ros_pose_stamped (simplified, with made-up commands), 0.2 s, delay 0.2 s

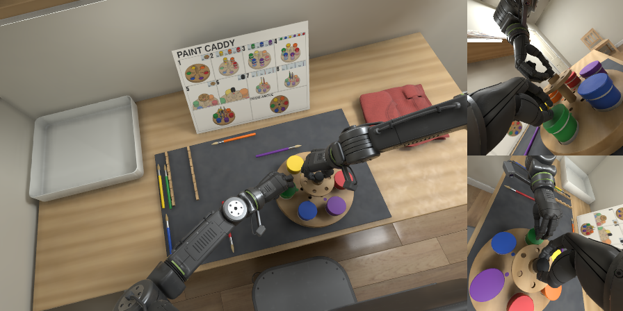R 407 -67 137, -14 -23 -96, 47 84 -27, 21, tips 8 23 104, 20 54 105, 10 58 105, -9 35 48, -18 35 43. L 415 17 85, 21 -53 -82, -31 76 -57, 3, tips 13 -32 103, 20 -48 105, 5 -48 105, -8 -34 55, -18 -33 50. Base. Camera 195 154 894, 40 0 -91, -22 -97 -9
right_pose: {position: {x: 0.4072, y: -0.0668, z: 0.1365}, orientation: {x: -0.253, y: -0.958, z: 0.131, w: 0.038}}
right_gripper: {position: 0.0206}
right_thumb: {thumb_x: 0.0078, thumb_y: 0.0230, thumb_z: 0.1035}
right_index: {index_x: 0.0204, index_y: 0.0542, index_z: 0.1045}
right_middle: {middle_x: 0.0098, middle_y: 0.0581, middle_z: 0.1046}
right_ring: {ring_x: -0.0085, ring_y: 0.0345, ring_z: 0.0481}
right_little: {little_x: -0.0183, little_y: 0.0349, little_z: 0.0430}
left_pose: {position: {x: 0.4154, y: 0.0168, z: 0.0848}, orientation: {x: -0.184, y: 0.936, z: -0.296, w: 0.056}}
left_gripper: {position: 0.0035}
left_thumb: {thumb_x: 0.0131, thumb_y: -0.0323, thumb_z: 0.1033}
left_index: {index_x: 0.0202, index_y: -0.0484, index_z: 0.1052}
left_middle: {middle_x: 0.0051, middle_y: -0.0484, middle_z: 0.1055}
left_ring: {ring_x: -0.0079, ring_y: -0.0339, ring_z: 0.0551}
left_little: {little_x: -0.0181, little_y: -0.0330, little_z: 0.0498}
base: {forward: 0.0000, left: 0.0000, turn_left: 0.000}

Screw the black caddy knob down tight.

right_pose: {position: {x: 0.4092, y: -0.0670, z: 0.1369}, orientation: {x: -0.706, y: -0.695, z: 0.094, w: 0.094}}
right_gripper: {position: 0.0058}
right_thumb: {thumb_x: 0.0212, thumb_y: 0.0600, thumb_z: 0.0836}
right_index: {index_x: 0.0174, index_y: 0.0383, index_z: 0.0986}
right_middle: {middle_x: 0.0040, middle_y: 0.0356, middle_z: 0.0937}
right_ring: {ring_x: -0.0085, ring_y: 0.0355, ring_z: 0.0471}
right_little: {little_x: -0.0180, little_y: 0.0347, little_z: 0.0428}
left_pose: {position: {x: 0.4162, y: 0.0165, z: 0.0781}, orientation: {x: -0.184, y: 0.936, z: -0.294, w: 0.056}}
left_gripper: {position: 0.0290}
left_thumb: {thumb_x: 0.0082, thumb_y: -0.0066, thumb_z: 0.1061}
left_index: {index_x: 0.0202, index_y: -0.0485, index_z: 0.1053}
left_middle: {middle_x: 0.0051, middle_y: -0.0485, middle_z: 0.1055}
left_little: {little_x: -0.0180, little_y: -0.0330, little_z: 0.0498}
